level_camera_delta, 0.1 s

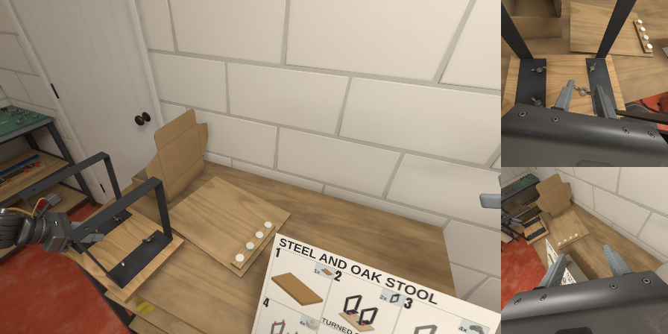R 391 258 280, -47 57 67, 82 0 57, 70. L -451 580 451, 55 68 49, 67 0 -75, 38. Base. Camera 729, 0 60 80, 100 0 0

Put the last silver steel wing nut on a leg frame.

R500500501 L504530490500511500490 B500500500
